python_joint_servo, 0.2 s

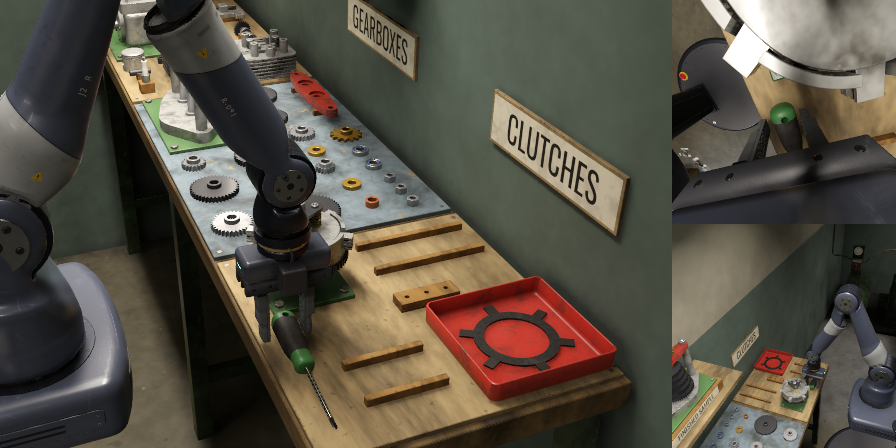R joints 3 36 117 0 28 -91, 377 -14 24, 0 0 -100, 100 -2 0, 45. Torso joints 478. Base. Camera 83 -880 715, 33 79 -51, 92 -39 0
arm.servo_j([0.046, 0.622, 2.035, -0.001, 0.488, -1.594])
arm.gripper.move(0.045)
torso.move(0.478)
base.move(0.000, 0.000, 0.000)

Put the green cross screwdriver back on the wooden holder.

arm.servo_j([0.045, 0.621, 2.035, -0.002, 0.488, -1.593])
arm.gripper.move(0.047)
